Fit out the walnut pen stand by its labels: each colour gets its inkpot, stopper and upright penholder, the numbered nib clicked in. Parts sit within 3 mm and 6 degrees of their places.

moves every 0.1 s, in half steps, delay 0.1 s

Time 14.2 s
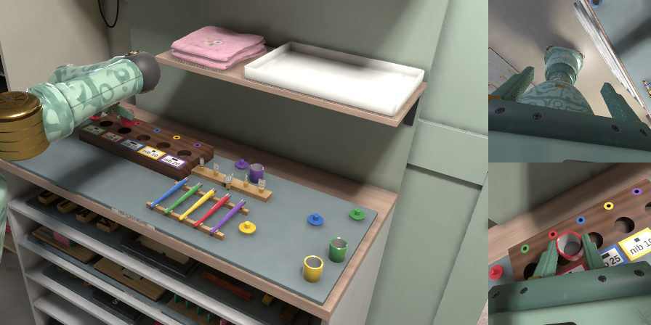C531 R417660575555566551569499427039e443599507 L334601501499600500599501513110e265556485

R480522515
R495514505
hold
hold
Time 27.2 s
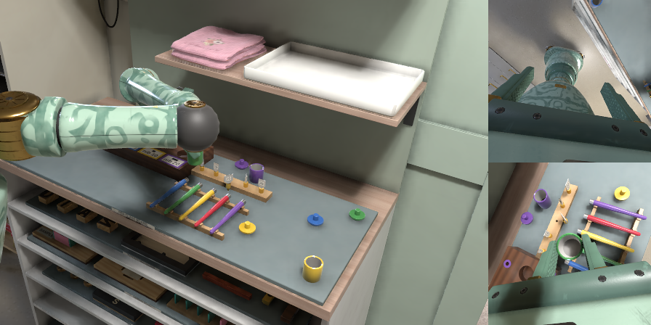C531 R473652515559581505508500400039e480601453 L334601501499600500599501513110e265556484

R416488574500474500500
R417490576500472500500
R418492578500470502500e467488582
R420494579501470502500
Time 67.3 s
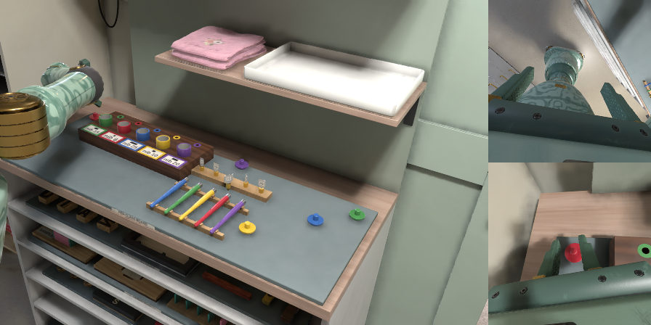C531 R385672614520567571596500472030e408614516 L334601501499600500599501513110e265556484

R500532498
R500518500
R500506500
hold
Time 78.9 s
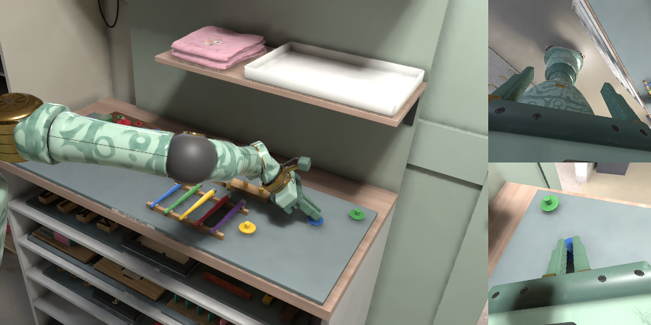C531 R552675484574567498498500400012e481607428 L334601501499600500599501513110e265556484

R433468530500496500500e500502484
R416472539500496500500e500506492
R409474543500496500500
R406476546500494500500
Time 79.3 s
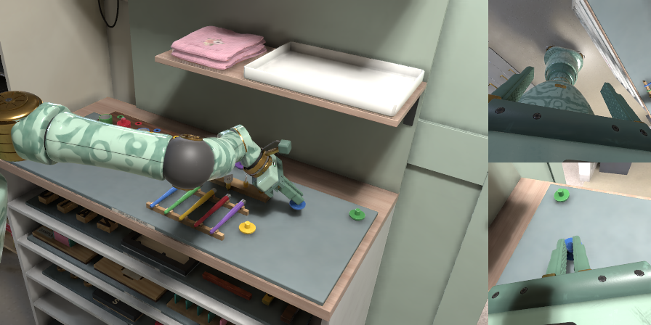C531 R537669491574567500500500400012e480607426 L334601501499600500599501513110e265556484

R405478548500494500500
R405478548500496500500
R405478548500496500500e503498544
R405480550500494500500e504500550
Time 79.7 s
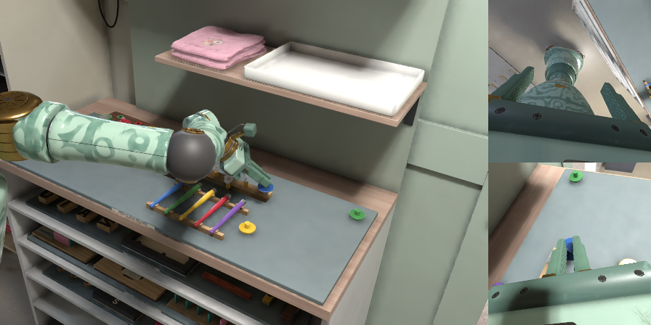C531 R518664501574567503504500400012e481605432 L334601501499600500599501513110e265556484

R405480550500492500500e502496558
R406480553500492500500e501490568
R406480555500492500500e497488576
R407484557500492500500
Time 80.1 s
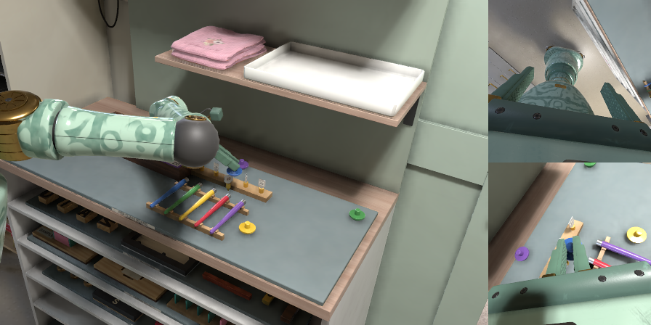C531 R498660512574567507510500400012e481604446 L334601501499600500599501513110e265556484

R409482560500490500500
R411484560500488500500
R414488563500486500500
R417490568500486500500
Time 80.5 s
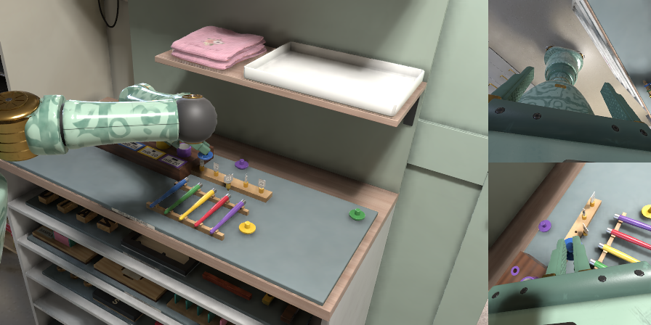C531 R476656527574566514519500402012e478601464 L334601501499600500599501513110e265556484

R418492572500484500500
R418494572500482502500e459484582
R420496573500482502500e453484579
R424496572500484500500e450490574
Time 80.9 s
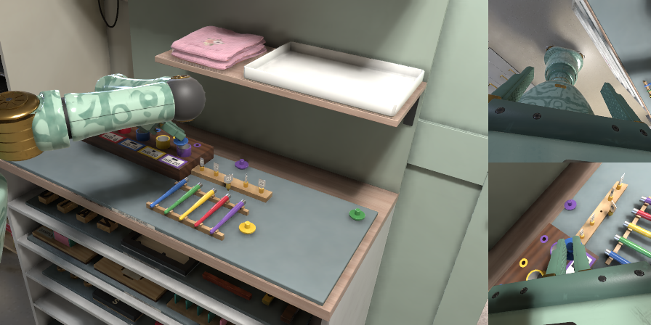C531 R459655542571567522530499405012e469598482 L334601501499600500599501513110e265555484

R425498570500484500500e450494566
R427500568500482500500e450498560
R428502564501484502500
R436506558501486502500
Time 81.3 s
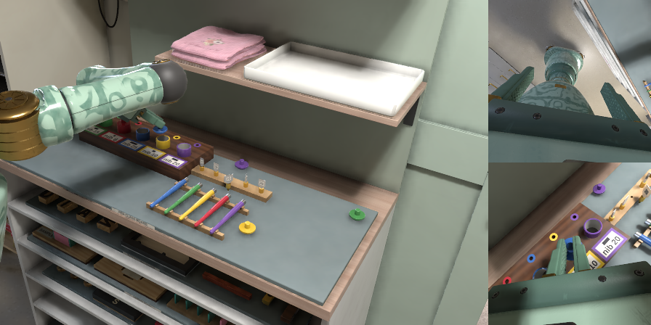C531 R443655557568567530541499409012e458598496 L334601501499600500599501513110e265556484

R444508552500486500500
R460514537500490500500
R476516521500494500500
R490510508
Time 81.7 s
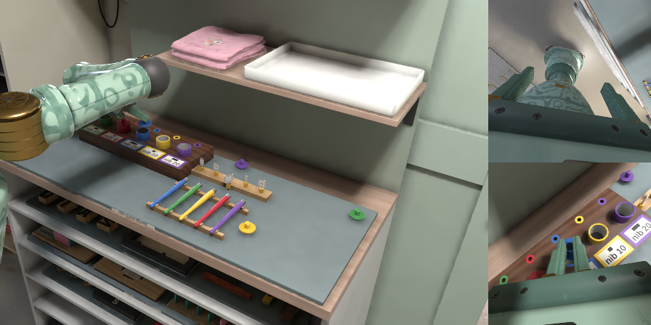C531 R434658566566567534547499412012e450600502 L334601501499600500599501513110e265556484

R498504501
hold
hold
hold
hold
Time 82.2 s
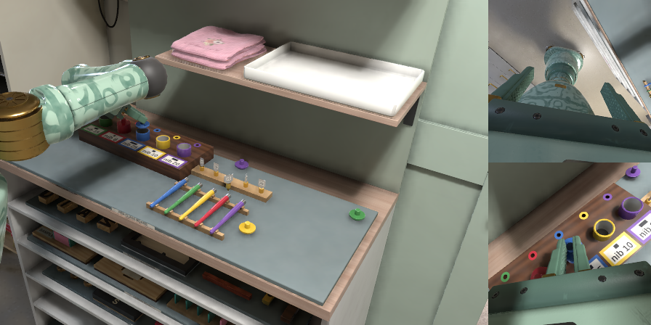C531 R434659566566567535547499412012e449600502 L334601501499600500599501513110e265556484

R501498496
hold
hold
R502498499
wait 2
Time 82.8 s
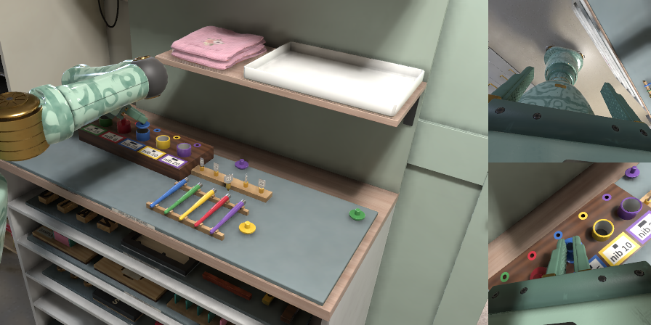C531 R434659566566567534547499412012e450600502 L334601501499600500599501513110e265556484

R498508500
R496518499
R498520500
R498514500
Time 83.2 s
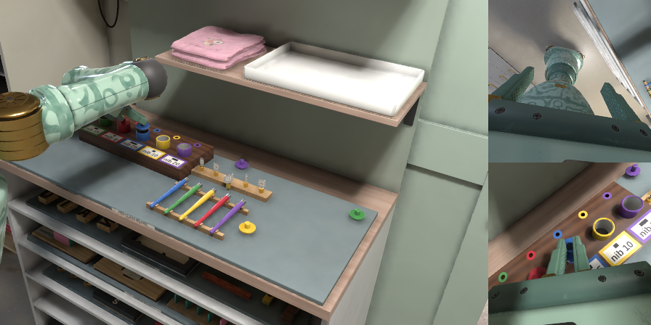C531 R434662566566567534547499412012e449601503 L334601501499600500599501513110e265556484

R500512500
R500512498
hold
hold
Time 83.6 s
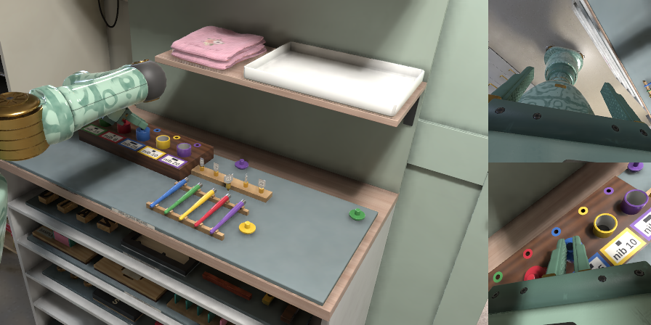C531 R434664566566567535547499412012e449602503 L334601501499600500599501513110e265556484

hold
R500500500500500500518
hold
hold
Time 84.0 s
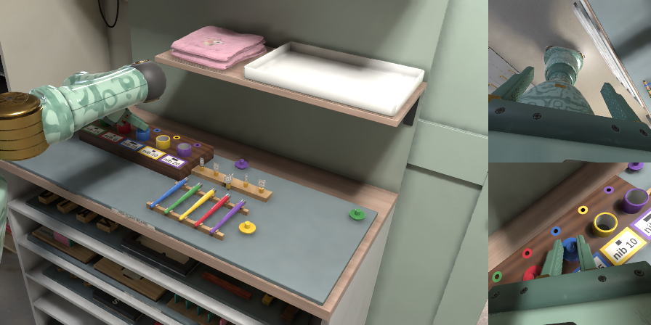C531 R434664566566567535547499412030e449603503 L334601501499600500599501513110e265556484

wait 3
R500496498
R503478495
R510462486502502500500
R530460462502506499500
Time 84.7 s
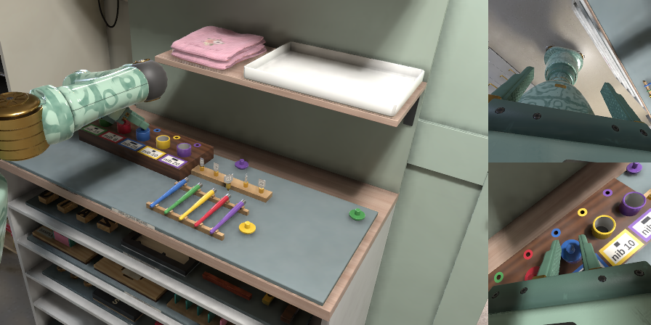C531 R435659564566567535547500412030e451601501 L334601501499600500599501513110e265556484

R551470437503512495500
R563478421504516493500
R569482414501516494500
R569486412501516494500
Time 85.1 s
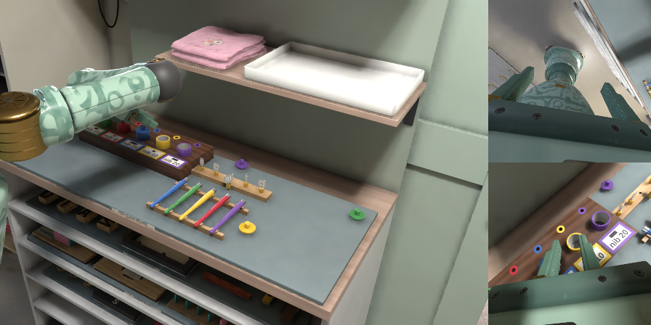C531 R447655549571564530539500408030e462598491 L334601501499600500599500513110e265556484

R569486412501516494500
R571488413501518494500
R571490413501518494500
R569492414501516496500
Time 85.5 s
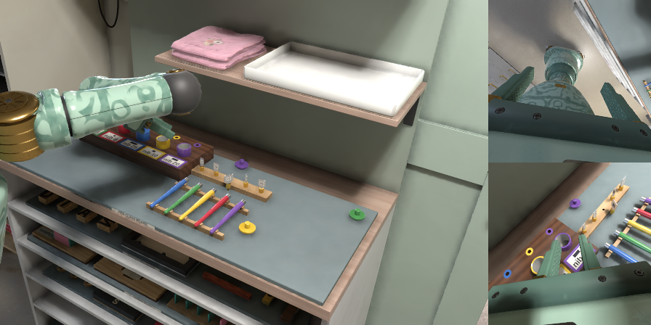C531 R462652531576561522528500404030e473599475 L334601501500600500599500513110e265556484

R569492412499516496500
R571494413499516498500
R571496415500516498500
R573498415500514500500
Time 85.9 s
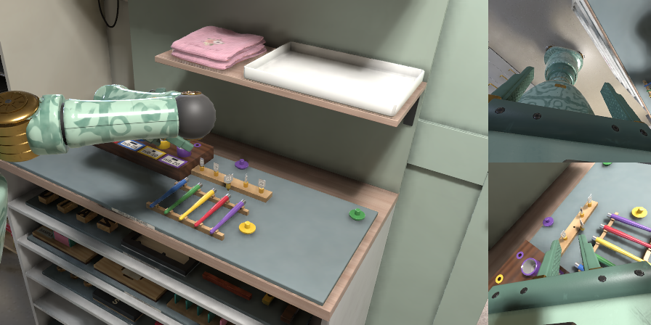C531 R476651513579560514517500402030e480603454 L334601501500600500599500513110e265556484

R573502415498514501500e510530379
R570506417499514504500e499536380
R570510419499512506500e488534386
R569514421499512506500e480530390
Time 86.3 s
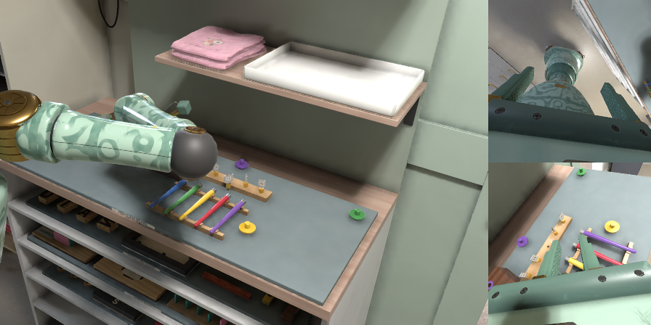C531 R491653496578562506508499400030e481610429 L334601501499600500599500513110e265556484

R567518422499512506500e473528401
R564524427499510506500e469528410
R560528433500508506500e468520424
R551536443501508504500e473514444
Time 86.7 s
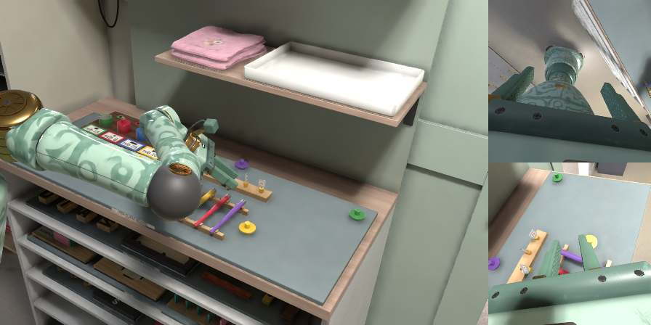C531 R507659478575566500500500400030e474615409 L334601501499600500599500513110e265556484

R539540452499506504500
R524538471500504502500
R512530486
R503518497
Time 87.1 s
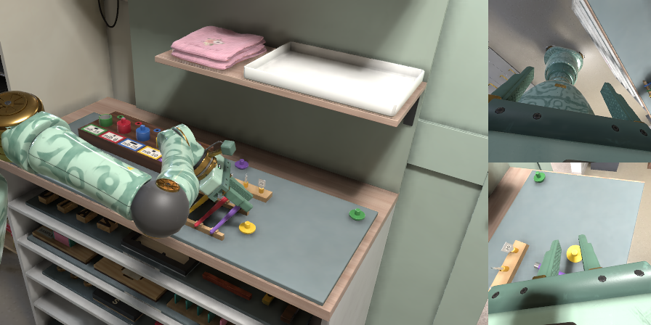C531 R511665473574567498498499400030e472616404 L334601501499600500599500513110e265556484

hold
hold
hold
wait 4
R500516500e500506502
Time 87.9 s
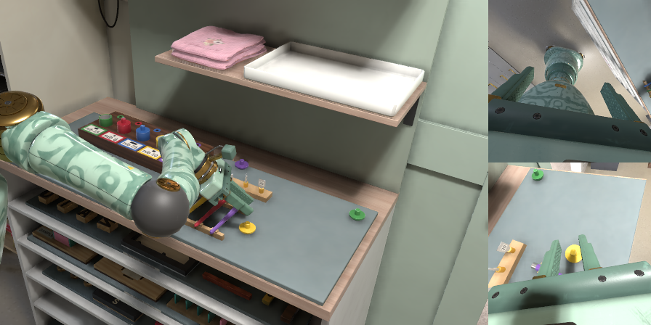C531 R511666473574567498498499400030e472616404 L334601501499600500599501513110e265556484

R500532502e500512506
R500540502e502508507
R500540500e503506511
R500534498e502506509
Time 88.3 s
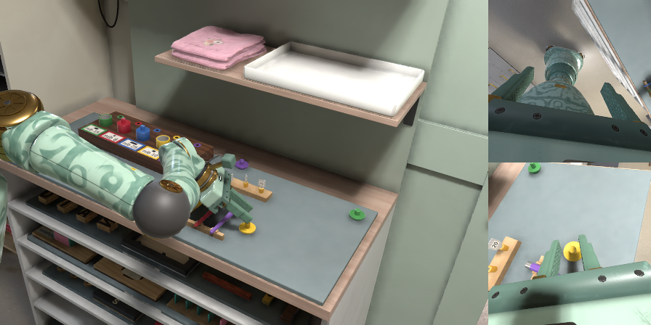C531 R511674473574567498498499400030e472617406 L334601501499600500599501513110e265556484

R500528498
R500514500
hold
hold
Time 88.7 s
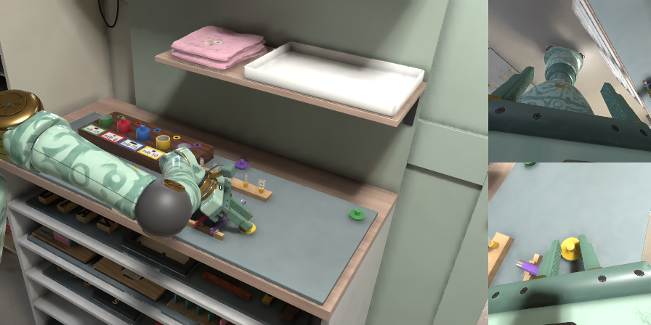C531 R511678473574567498498499400030e473618406 L334601501499600500599501513110e265556484

R498500500500500500470
hold
hold
hold
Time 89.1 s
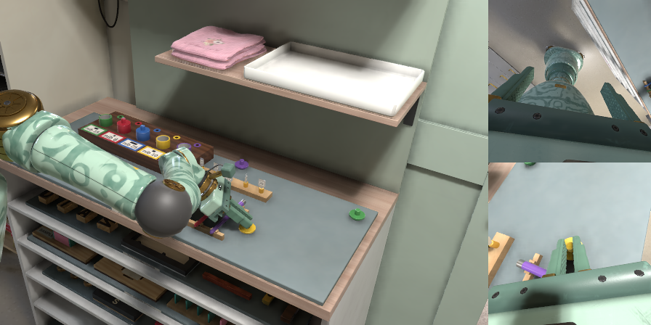C531 R511678473574567498498499400012e473618407 L334601501499600500599501513110e265556484

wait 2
R498476501
R492454508e500494498
R479442526e506500516
R465442543500500498500e516500535
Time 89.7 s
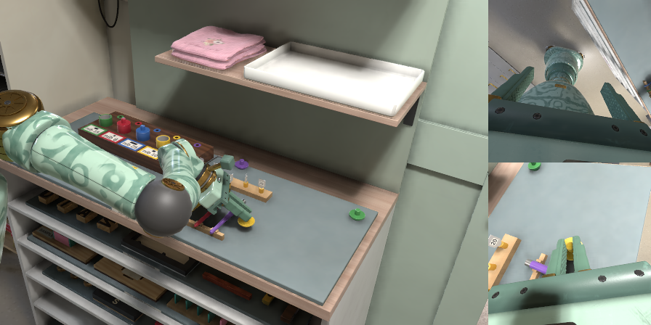C531 R508669477574567498498500400012e473617407 L334601501499600500599501513110e265556484

R452448560499500496500e528494563
R443454570499498496500
R437456579501498496500e537452608
R432460580e533432622
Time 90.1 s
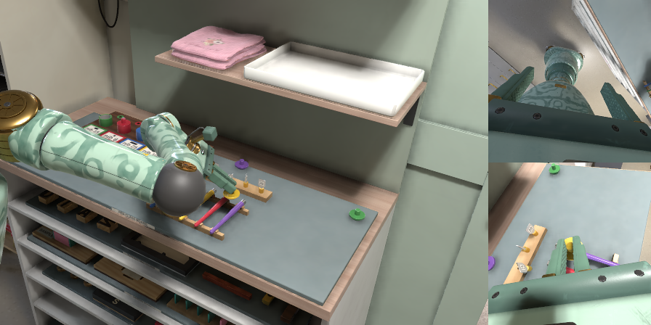C531 R498660490576565499499500400012e479613424 L334601501499600500599501513110e265556484

R430468583499500498500e518446632
R431474586499500498500
R432478588
R431484588
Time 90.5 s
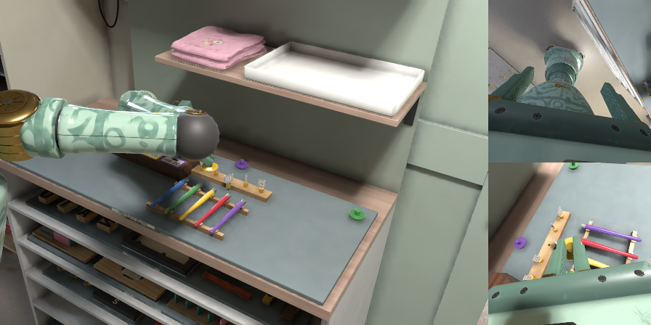C531 R483654508577564498499499400012e481603452 L334601501499600500599501513110e265555484

R430490590
R432496588
R434502589e450476607
R434508591501500502500e442480601
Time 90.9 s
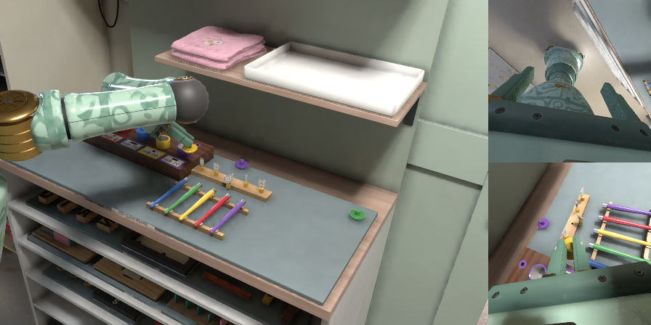C531 R469653528577564497498498400012e472597477 L334601501499600500599501513110e265556484

R436514591501500504500e435490593
R437518587500500506500
R443518579
R451516570
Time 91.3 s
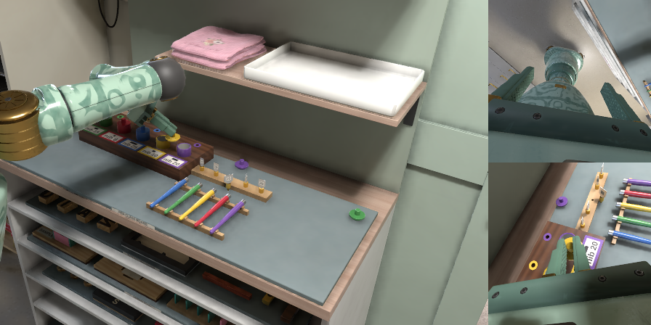C531 R456657546575566497497498400012e457597496 L334601501499600500599501513110e265555484

R465512551501500502500
R477506533
R490504516
hold
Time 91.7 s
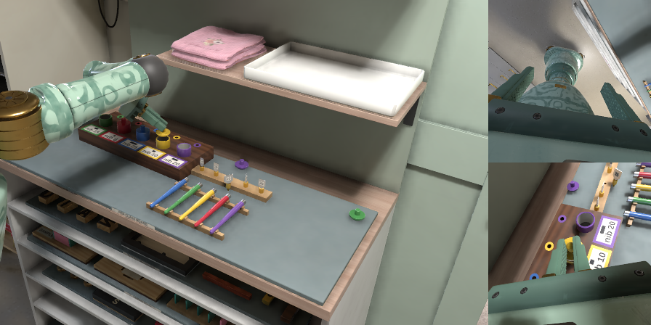C531 R450659555574567497497499400012e450599502 L334601501499600500599501513110e265555484

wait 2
R500498498
hold
R501498496
hold
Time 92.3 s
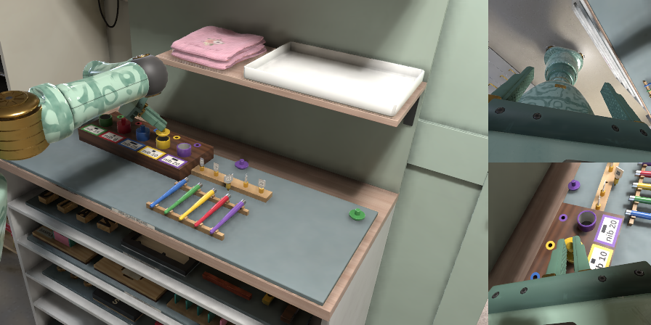C531 R450659554574567497497499400012e450599502 L334601501499600500599501513110e265555484

R500498498
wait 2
R500508500
R500516502
R500518502
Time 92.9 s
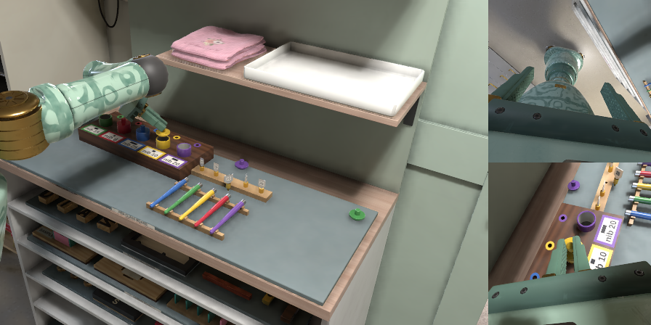C531 R450660554574567497497499400012e450600502 L334601501499600500599501513110e265555484

R500516500
R499514498
R499512498
hold
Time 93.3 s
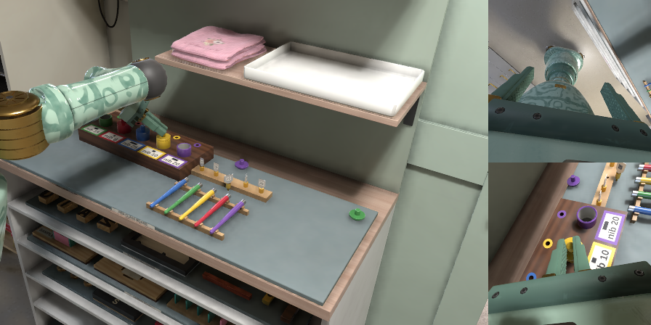C531 R450664555574567497497499400012e449602502 L334601501499600500599501513110e265555484

R500502500500500502500
hold
hold
R500502498500500500518
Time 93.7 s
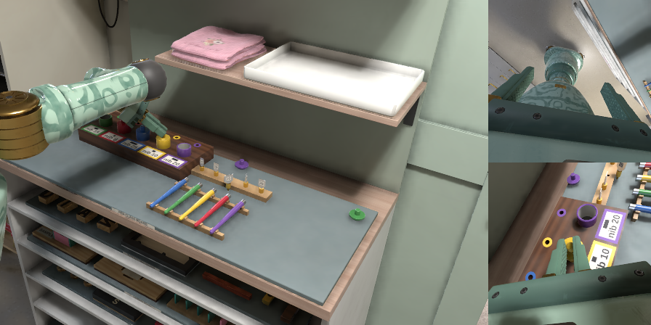C531 R450664555574567497497499400012e449602502 L334601501499600500599501513110e265555484

hold
hold
hold
hold
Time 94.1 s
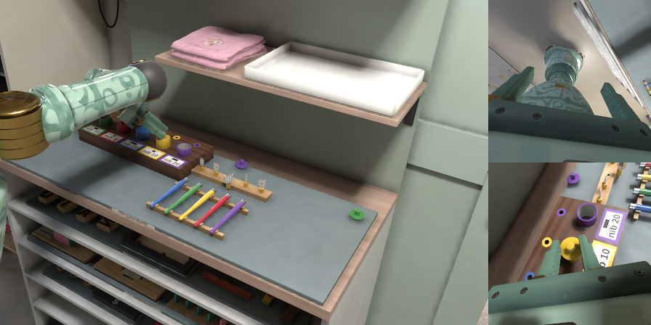C531 R450664555574567497497499400030e449602502 L334601501499600500599501513110e265555485

hold
R502496499
R510482494500500498500
R521470489501502494500
R542472480500504490500
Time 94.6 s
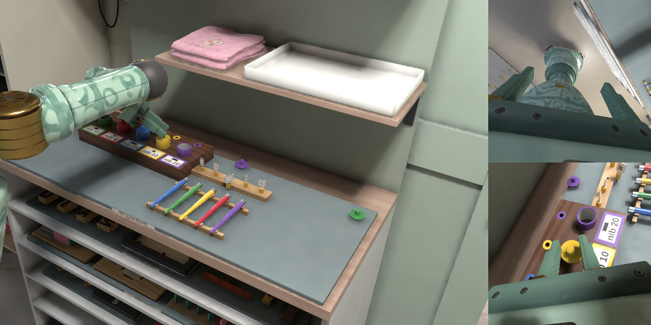C531 R452661554575566497497499400030e451600501 L334601501499600500599501513110e265555484

R563482472500506484500
R575488465499506481500
R580490462499506479500
R584490459500508477500
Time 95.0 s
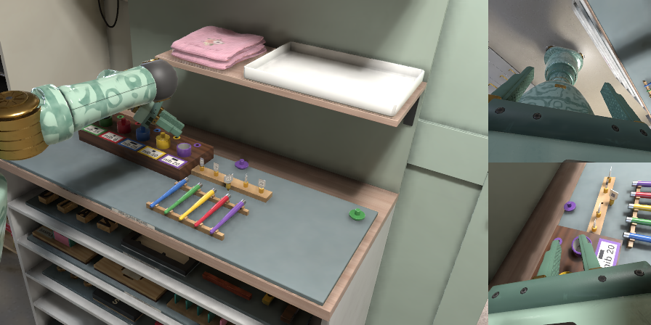C531 R467658547583556493492499400030e458599495 L334601501499600500599501513110e265556484

R587492458498508477500
R591494457498508477500
R596494454498508475500
R599494453498508475500
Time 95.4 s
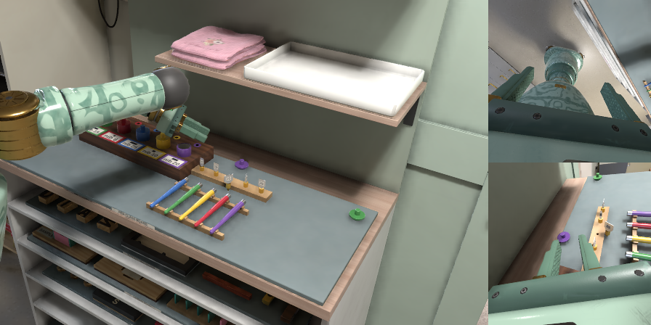C531 R487657538591540487486500401030e465601487 L334601501499600500599500513110e265555485

R599496451496508476500
R599498451497506479500
R599500451498504483500
R599502451499502489500
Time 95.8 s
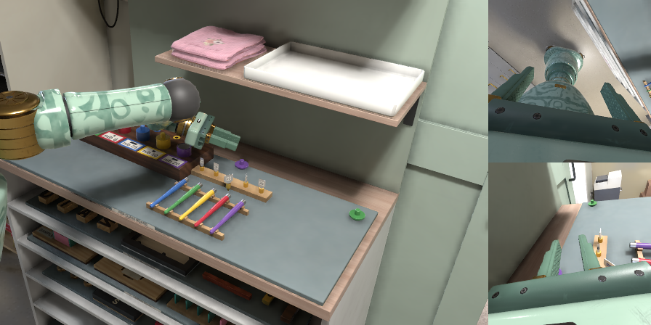C531 R508656527595526482482500402030e471604478 L334601501499600500599500513110e265556485

R597504450498502493500
R597506450500500498500
R597510450501496504500
R595512450501494511500
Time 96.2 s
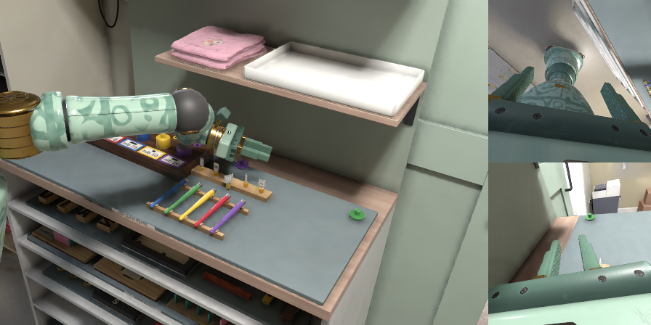C531 R529658517595524482481500402030e476605467 L334601501499600500599500513110e265556485

R593514449502492515500
R593514451504492517500
R592514453503490519500
R590516453501490519500
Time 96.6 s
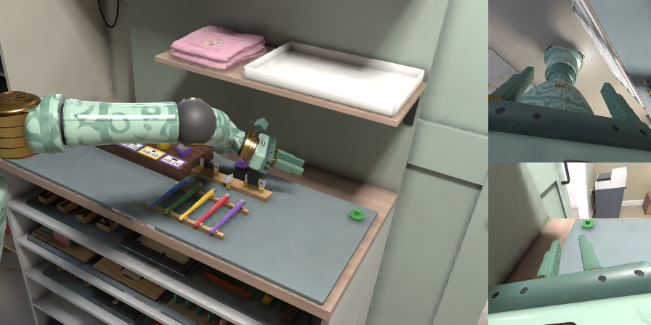C531 R550661506593535488487500401030e480604455 L334601501499600500599500513110e265555484

R588516452501490519500
R585516455503490519500
R583516457503492519500
R576514459501492519500
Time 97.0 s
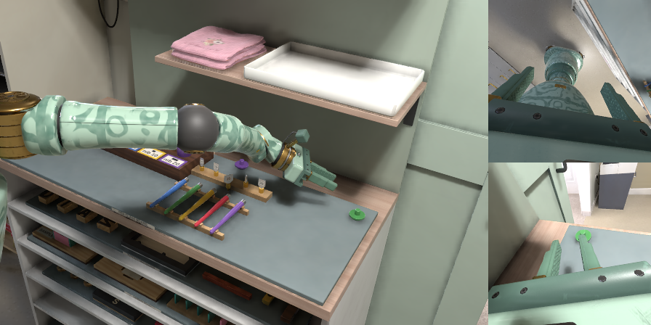C531 R568664496588547494493500400030e481604450 L334601501499600500599500513110e265555484

R566512465500492516500
R548510473501494513500
R531506483502496509500
R516504496
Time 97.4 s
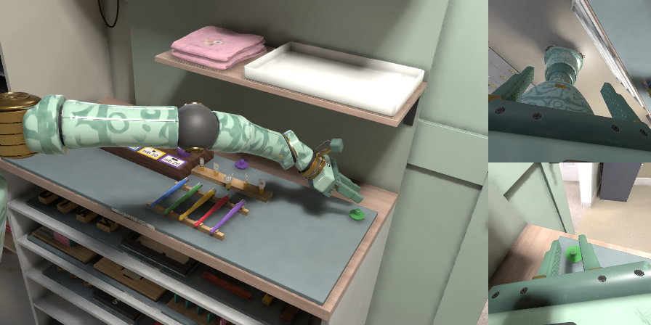C531 R580666489584554498498500400030e480605453 L334601501499600500599501513110e265555484

R504500499
hold
hold
hold
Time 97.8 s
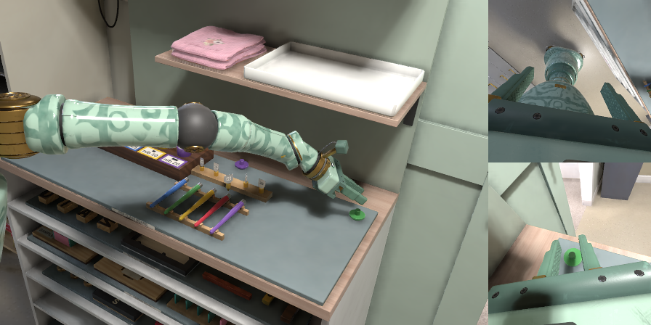C531 R580666489584555498498500400030e480605454 L334601501499600500599501513110e265555484

R500500502
R500508502
R501524504
R501536504
R500540502
